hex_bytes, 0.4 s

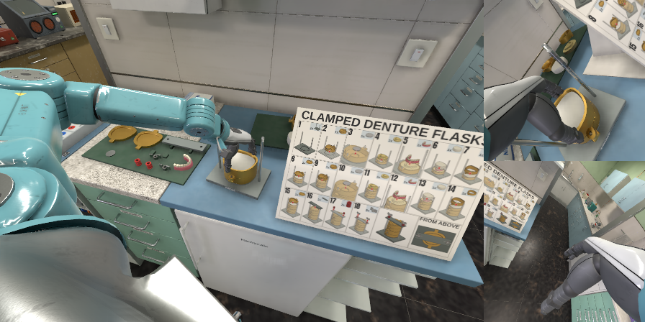R 490 90 -226, 0 100 0, 64 0 77, 96, tips 15 -12 123, 21 106 124, 4 106 125. L -7 446 461, 0 100 1, -71 1 -70, 86, tips 14 0 124, 24 -104 125, 6 -98 125. Base. Head 40 44. Camera 524, 0 70 72, 100 0 0

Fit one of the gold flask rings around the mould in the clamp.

8008008008008008000008008008008008008008008008008037FD7DA8008008003D47F595F82081075F7DB801734805800800800800800
